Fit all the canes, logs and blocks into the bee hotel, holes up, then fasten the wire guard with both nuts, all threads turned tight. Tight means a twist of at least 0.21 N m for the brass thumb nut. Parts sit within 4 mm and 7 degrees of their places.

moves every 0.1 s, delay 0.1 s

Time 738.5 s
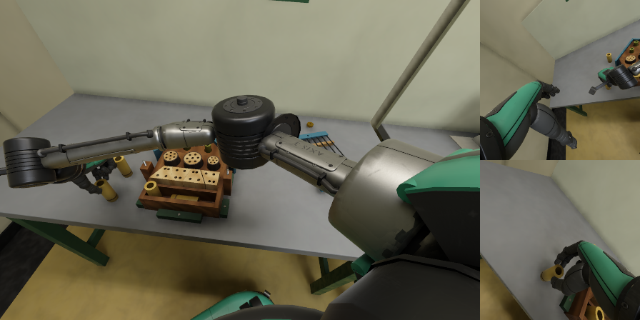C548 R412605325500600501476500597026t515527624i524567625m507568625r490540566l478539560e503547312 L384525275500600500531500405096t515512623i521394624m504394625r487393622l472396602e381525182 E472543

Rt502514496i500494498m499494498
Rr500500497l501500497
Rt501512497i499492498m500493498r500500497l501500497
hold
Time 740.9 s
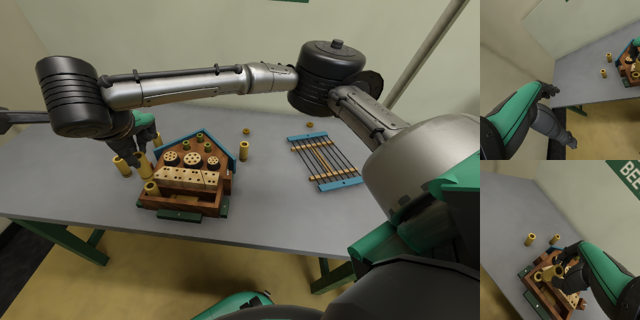C548 R451575322499600501476499597023t515529624i523567625m506567625r490543556l478541551e536532329 L384525275500600500531500405096t515512623i521394624m504394625r487393622l472396602e381525182 E472543

R523516498
R510513499t501509498i500495499
R503508500
R501504500
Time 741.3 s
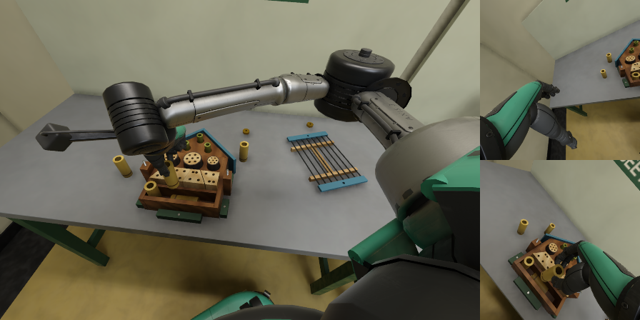C548 R462581321500600500476500597023t515529624i524567625m506567625r490543556l478541551e547535330 L384525275500600500531500405096t515512623i521394624m504394625r487393622l472396602e381525182 E472543

Rt501508498m500497499
hold
R500500500
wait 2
R500502499500500501500i499495499
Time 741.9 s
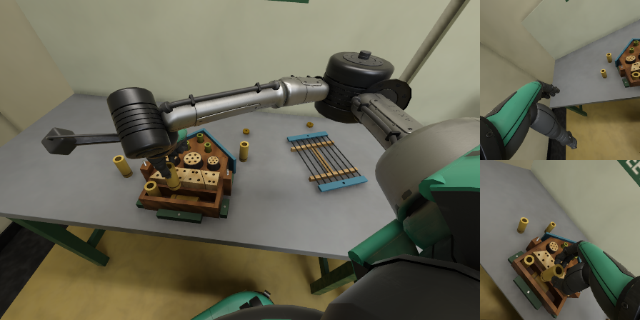C548 R462582321500600500476500597023t515529624i524567625m506567625r490543556l478541551e547536330 L384525275500600500531500405096t515512623i521394624m504394625r487393622l472396602e381525182 E472543

R501505498500500502500
R501509499t501507498
R500512500
R498513500
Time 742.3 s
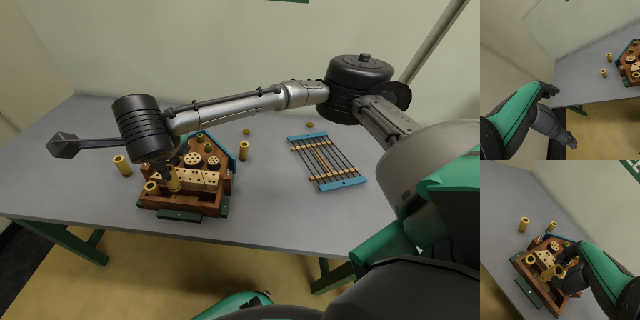C548 R462584321499600500476499597023t515529624i524567625m506567625r490543556l478541551e548537330 L384525275500600500531500405096t515512623i521394624m504394625r487393622l472396602e381525182 E472543

R497511500
R497507500t502509498
R498504500t502510498m500496499
R499502500t502511498i499494499
